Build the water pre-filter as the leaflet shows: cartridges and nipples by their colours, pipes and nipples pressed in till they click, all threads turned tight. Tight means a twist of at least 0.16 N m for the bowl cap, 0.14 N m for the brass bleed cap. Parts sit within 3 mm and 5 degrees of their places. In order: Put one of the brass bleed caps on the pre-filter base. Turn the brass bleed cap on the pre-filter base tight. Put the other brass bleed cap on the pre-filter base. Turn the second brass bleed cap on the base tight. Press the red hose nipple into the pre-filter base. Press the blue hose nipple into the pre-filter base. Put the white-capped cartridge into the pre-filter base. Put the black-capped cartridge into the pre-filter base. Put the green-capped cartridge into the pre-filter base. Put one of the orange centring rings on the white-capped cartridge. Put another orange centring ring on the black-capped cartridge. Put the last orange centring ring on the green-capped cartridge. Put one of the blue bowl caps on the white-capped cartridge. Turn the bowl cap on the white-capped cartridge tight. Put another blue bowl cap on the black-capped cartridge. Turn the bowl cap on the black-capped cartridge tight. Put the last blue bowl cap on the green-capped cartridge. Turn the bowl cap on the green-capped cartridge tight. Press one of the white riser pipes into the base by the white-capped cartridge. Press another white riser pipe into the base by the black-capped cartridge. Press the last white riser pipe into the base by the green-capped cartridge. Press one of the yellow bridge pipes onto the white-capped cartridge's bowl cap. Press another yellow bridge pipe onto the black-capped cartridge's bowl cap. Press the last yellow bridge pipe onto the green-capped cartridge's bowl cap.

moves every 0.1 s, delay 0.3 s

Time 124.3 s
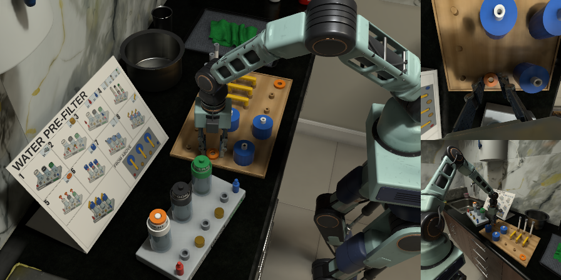C549 R501763468500600500600500495037e554632433

R500484499
R497470497500498500500
R493459494500494500500
R484451485500488500500
R476451476500481499500
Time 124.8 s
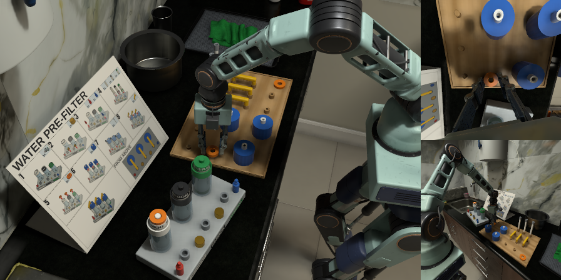C549 R501756467500600500600500496037e558628433

R468458465500473499500
R466467457500468500500
R473470449500465500500
R484471444499464500500e504500488
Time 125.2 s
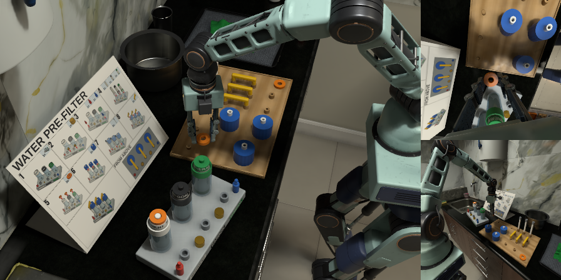C549 R491735457500600500597500524037e563623431

R494471442499465500500
R500475443499468500500
R500488450500476500500
R498502459500485499500
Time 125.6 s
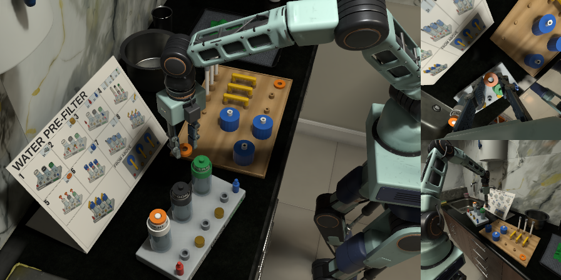C549 R483722433501600500571500571037e565623427

R495510471499492499500
R496510484
R498506494
hold
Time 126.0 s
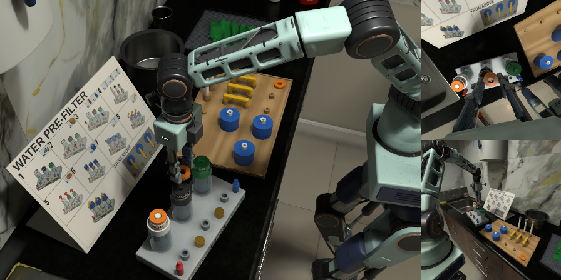C549 R482720415502600500549499587037e565625422

hold
hold
hold
R500504501
R500508501
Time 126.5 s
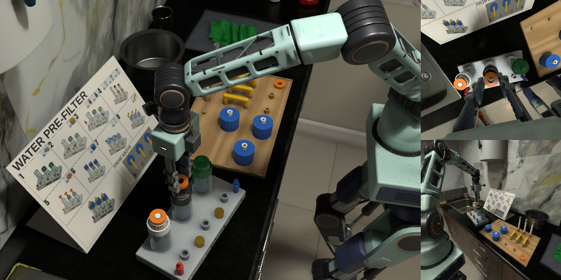C549 R482722413501600499549500587037e565626421

R500509500500500501500
R500509500
R500508500
R499507500
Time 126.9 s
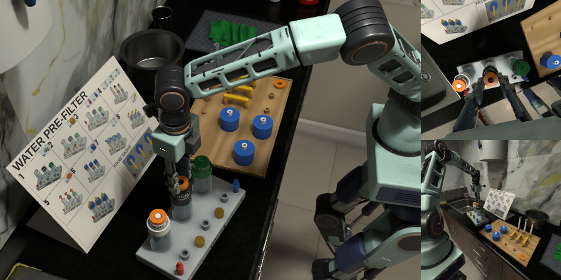C549 R482725414501600499549500587037e564626421

R500504500
hold
hold
R500500500500500500515
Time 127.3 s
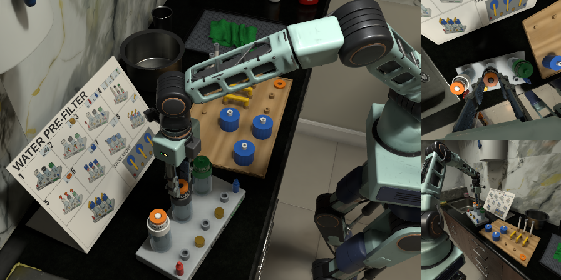C549 R482727414500600499549501587037e564627421

hold
hold
hold
hold
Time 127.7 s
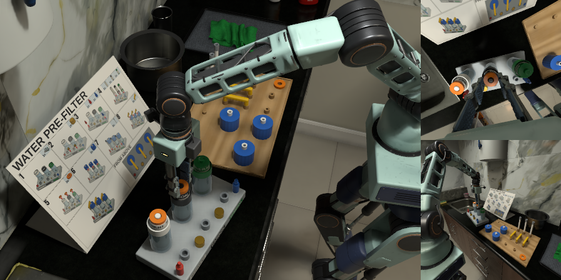C549 R482727414500600499549501587046e564627421

hold
R500496500
R500489500
R502480504501502500494
R506472511501506501500
R514476524501513502500
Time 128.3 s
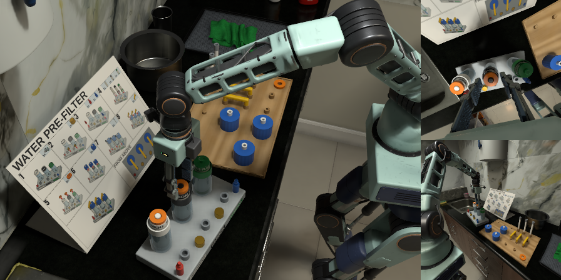C549 R482726414500600499549501587052e564626421

R524491541502522503500
R530504552503528503500
R532510556504530503500
R533512557504530503500e520487506
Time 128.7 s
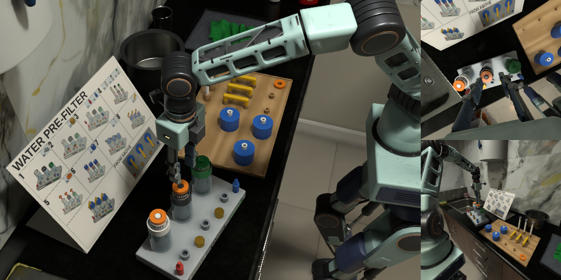C549 R486717422498600501562500579046e573618425

R534512559505531502500
R534512559505531501500
R534512558506531501500
R534512559506532500500
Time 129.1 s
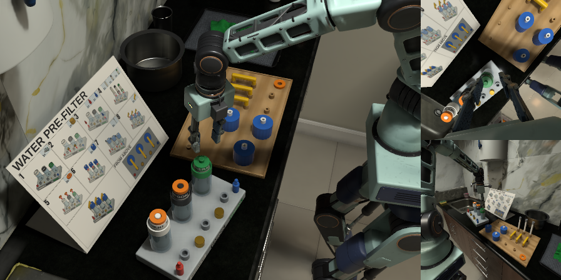C549 R501721447495600508590501543046e582611429

R534512557506531499500
R533512559506531499500
R534512559506531498500
R534512558506531498500e474515500
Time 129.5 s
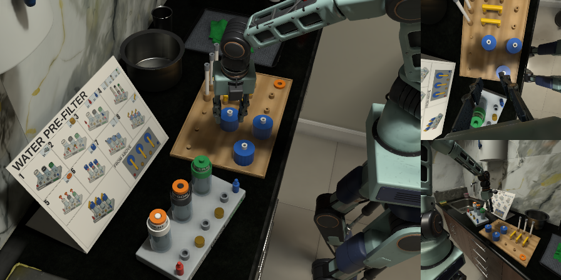C549 R516726472500599517600501496046e583610431

R534512558506531497500
R534512557505530497500
R535514558504530496500
R534518557504526497500
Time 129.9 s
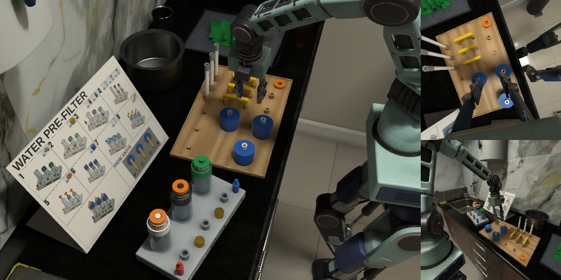C549 R531732498512597522587500450046e572616432

R532524555503521497500
R528527548502513498500
R523530540501506499500
R518526530
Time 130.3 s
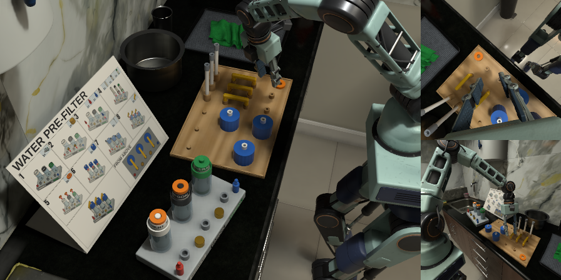C549 R546739523526595519558500419046e556627445

R511518520
R505510510
hold
hold
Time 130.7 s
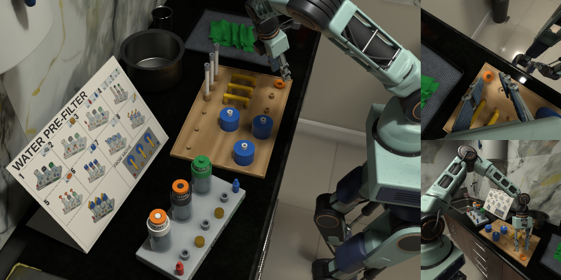C549 R555751540530594516550499413046e550635459

hold
hold
R499504500
R499509500
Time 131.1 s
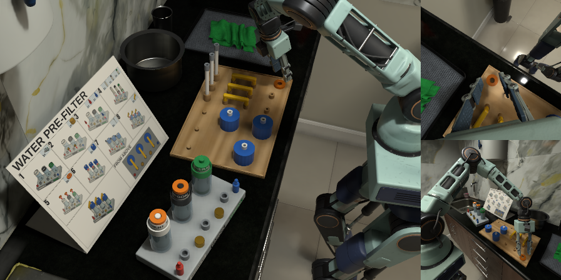C549 R556753541529594517550500414046e549635460

R499515500
R499518500
R499516500
R500511500
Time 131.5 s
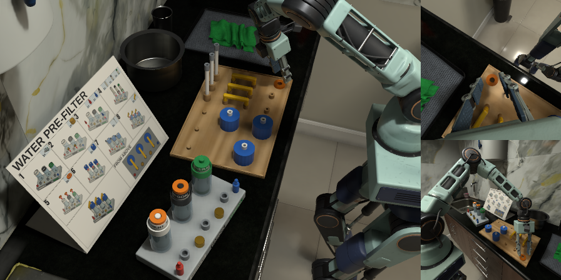C549 R556755541530594517551500414046e548637461

hold
hold
R500500500500500500485
hold
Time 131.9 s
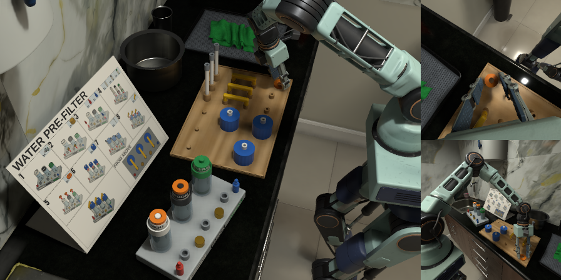C549 R556761541530594517551500414046e546640462

hold
hold
hold
hold
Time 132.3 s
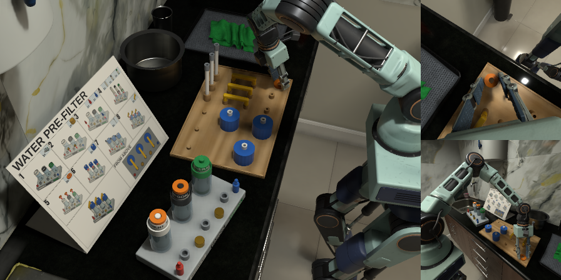C549 R556761541530594517550500414036e546640462

hold
hold
R500495500
R499488497501498500500
R493480488500493500500
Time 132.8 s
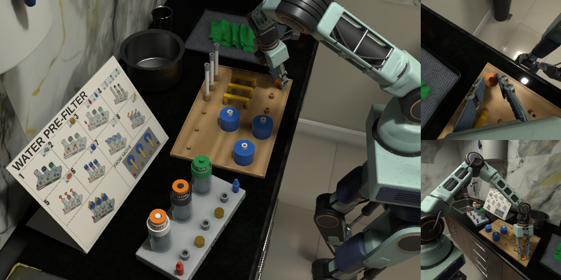C549 R555761541530594517550500414034e546640462

R487474477500486500500
R480474465500478500500
R485486473500484500500
R494496490500494500500
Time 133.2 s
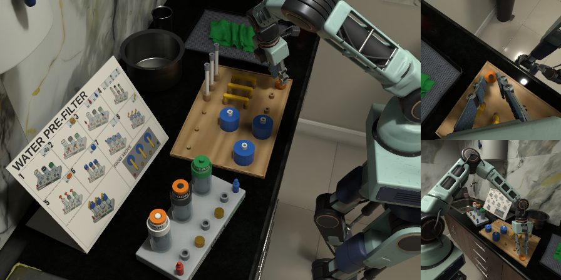C549 R552753536527594521560500420031e551632455

hold
hold
hold
R502500503498504502514
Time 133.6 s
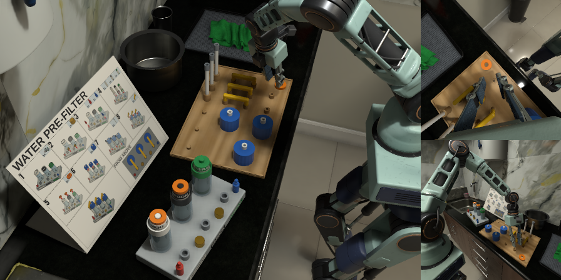C549 R549749529523594525572501430031e556627448

R505499508496509505500
R510498515492517510500
R513499519489524514500
R513504521490525516500
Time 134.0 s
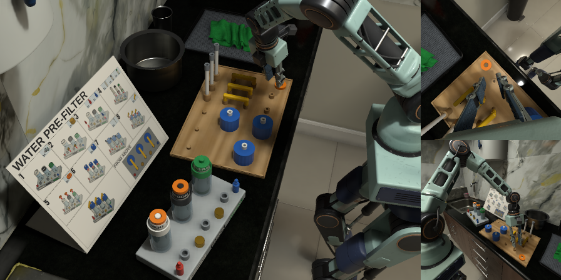C549 R550749530522595520567501426039e556626452

R511509519493522515500
R507512511496514510500
R504513504498506504500
R501508501
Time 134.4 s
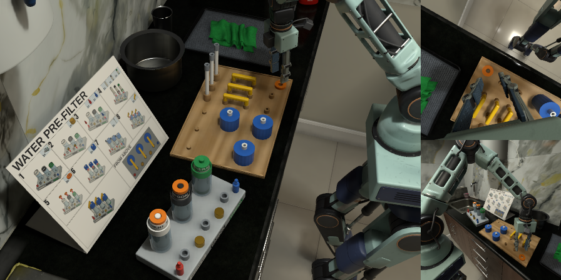C549 R554751539504600502537500407045e563624471

hold
R500500500
hold
R499501500
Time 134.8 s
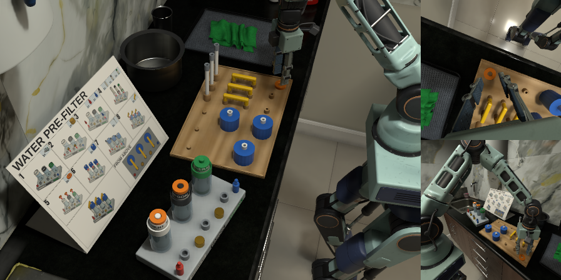C549 R555754540500600500531500405045e563625475

R499505500500499501500
R499509500
R500514500500499500500
R499516500
R499514501
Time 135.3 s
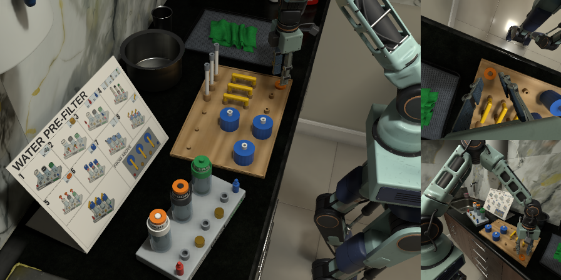C549 R555756540500600500532500405045e562626477

R500511500
R500506500
R500502500
hold
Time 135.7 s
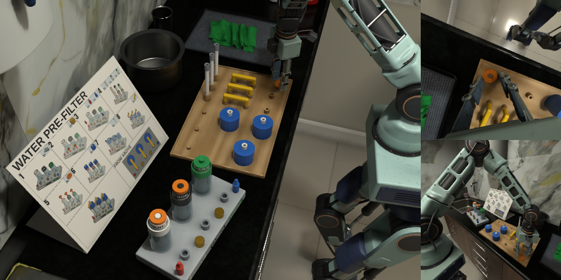C549 R555762540500600500533500406045e560629479

R501500500500500500486
hold
hold
hold
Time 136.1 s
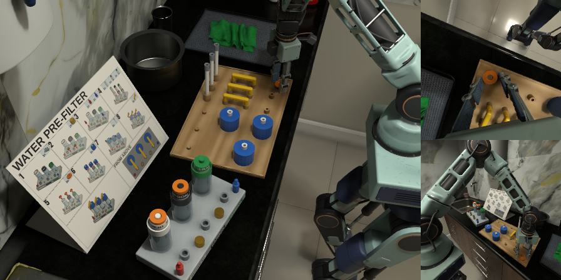C549 R555763540500600500533500406045e560629480

hold
hold
R500500500500500500496
hold
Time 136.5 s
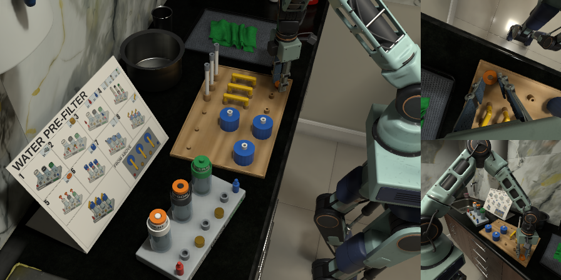C549 R555763540500600500533500406035e560629480

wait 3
R499492499500499500500
R497484496500497500500
R491477484500489500500
R483473470500480500500
R476472456500471500500
R471475448500465499500
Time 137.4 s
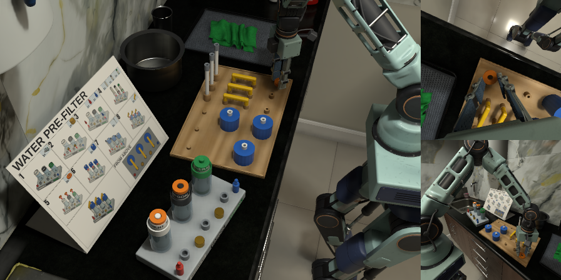C549 R553757537499600500540500408035e563625475

R469477445499462499500
R468477443499461500500
R468476443499461500500
R468476444499462500500
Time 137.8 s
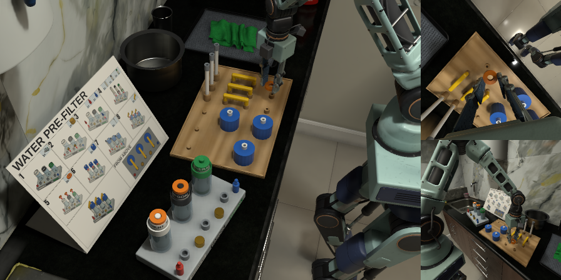C549 R541745516500600501580501440035e572614460

R468477444499462500500
R469477444499462499500
R468476444499462500500
R468476444499462500500
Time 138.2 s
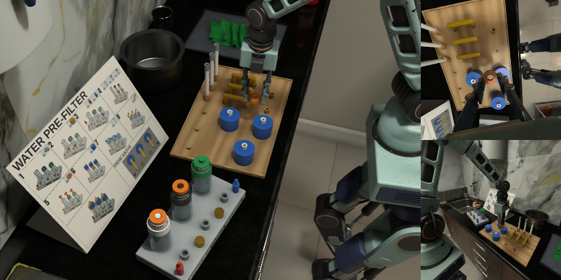C549 R528735491499600500600501495035e582608450

R469476444499462500500
R469477444500463500500
R469480445500465500500
R469485446499469500500e486508484
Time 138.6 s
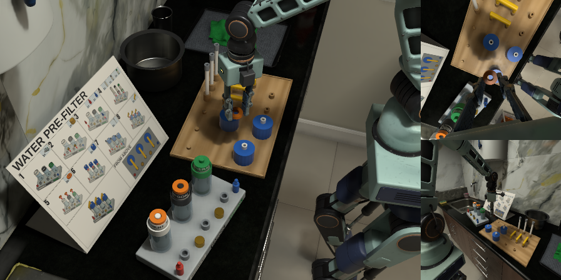C549 R514724465500600500585500552035e585607445

R472498451499480500500
R476510458499492500500
R483512470499498501500
R490508483
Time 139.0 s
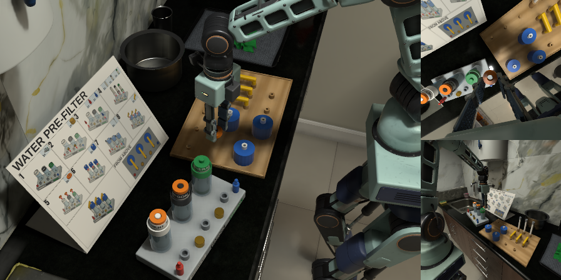C549 R501718442501600500555500584035e580611439

R496504493
hold
hold
hold
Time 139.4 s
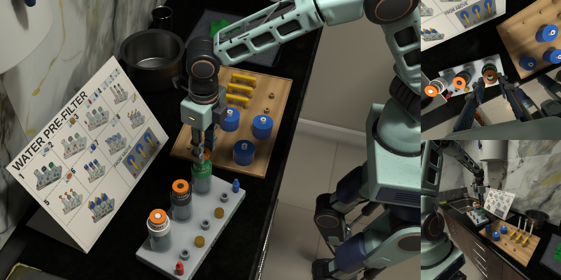C549 R496722433500600499553500585035e575614435

R500500500
hold
R500502500
R500506501
R500509501501500499500
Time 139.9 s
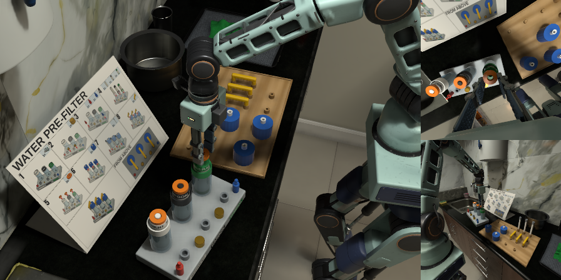C549 R496722433500600499553501585035e575614435

R500510500
R500509500500500500500
R500507500
R500505500
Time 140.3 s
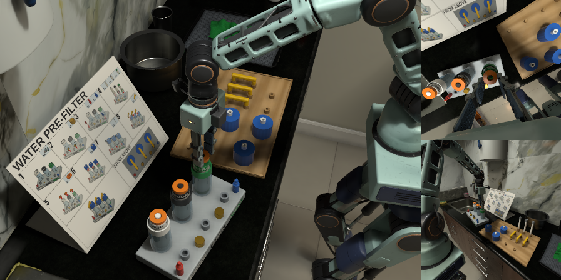C549 R496725433501600500553499585035e573615434

R500503500
hold
hold
R500500500500500500517
